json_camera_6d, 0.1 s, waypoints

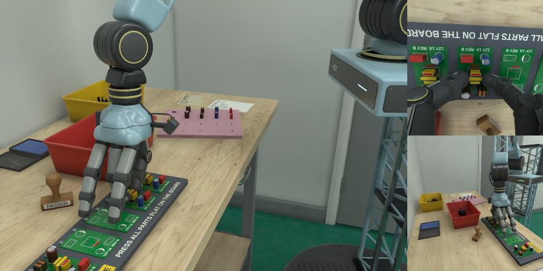R -147 103 748, -2 95 32, -34 29 -90, 18, tips 0 -21 176, 30 106 171, 0 20 178, -30 106 171. Camera 431, 0 -92 -39
{"arm": {"position": [-0.147, 0.103, 0.748], "rotation": [0.942, 0.120, -0.313, -0.335, 0.293, -0.895], "gripper": 0.018, "thumb": [0.000, -0.021, 0.176], "index": [0.030, 0.106, 0.171], "middle": [0.000, 0.020, 0.178], "ring": [-0.030, 0.106, 0.171]}}

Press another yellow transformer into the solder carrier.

{"arm": {"position": [-0.147, 0.105, 0.749], "rotation": [0.942, 0.120, -0.313, -0.335, 0.293, -0.895], "gripper": 0.001, "thumb": [0.000, -0.005, 0.170], "index": [0.030, 0.106, 0.170], "middle": [0.000, -0.005, 0.166], "ring": [-0.030, 0.106, 0.170]}}
